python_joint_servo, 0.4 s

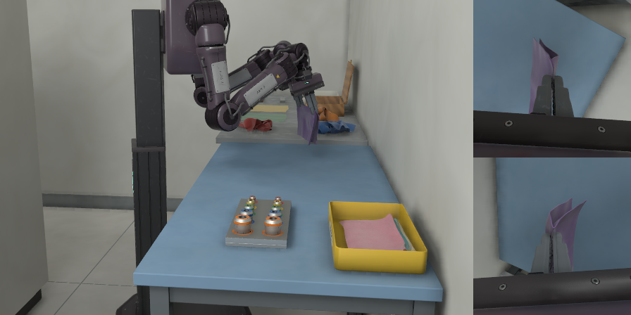R joints 5 4 -23 121 -9 -106 -59, 462 -93 182, 34 0 -94, -94 0 -34, 2. L joints 9 10 -31 120 9 -106 -67, 463 87 183, 34 0 -94, 94 0 34, 2. Torso joints 844. Base. Camera -174 -2020 493, 18 96 -23, 98 -18 0
right.servo_j([0.081, 0.067, -0.395, 2.115, -0.149, -1.845, -1.030])
right.gripper.move(0.002)
left.servo_j([0.157, 0.170, -0.539, 2.097, 0.156, -1.854, -1.165])
left.gripper.move(0.002)
torso.move(0.844)
base.move(0.000, 0.000, 0.000)

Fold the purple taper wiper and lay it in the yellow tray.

right.servo_j([0.077, 0.066, -0.389, 2.118, -0.149, -1.842, -1.036])
right.gripper.move(0.001)
left.servo_j([0.161, 0.171, -0.545, 2.095, 0.155, -1.855, -1.157])
left.gripper.move(0.000)
base.move(-0.001, -0.016, -0.011)
